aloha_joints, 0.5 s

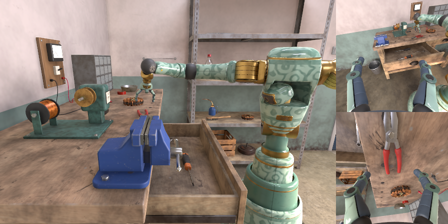R joints 106 107 -91 81 -115 104 -152, 163 -613 964, -25 -25 -94, 53 -84 9, 69, tips 0 -40 97, 0 40 97. L joints 47 33 11 125 -72 88 -111, 331 123 1152, 21 -96 -21, -97 -18 -17, 83, tips 0 50 96, 0 -49 97. Torso joints 338. Camera 992 -191 1162, -90 -33 -27, -34 94 0
[0.814, 0.577, 0.192, 2.184, -1.248, 1.543, -1.935, 1.00, 0.000, 0.050, 0.096, 0.000, -0.049, 0.097, 1.854, 1.864, -1.593, 1.411, -2.002, 1.816, -2.647, 0.83, 0.000, -0.040, 0.097, 0.000, 0.040, 0.097, 0.338]

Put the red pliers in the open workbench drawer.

[0.815, 0.577, 0.192, 2.183, -1.248, 1.543, -1.935, 1.00, 0.000, 0.050, 0.096, 0.000, -0.049, 0.097, 1.802, 1.878, -1.729, 1.347, -1.954, 1.620, -2.648, 0.83, 0.000, -0.040, 0.097, 0.000, 0.039, 0.097, 0.338]
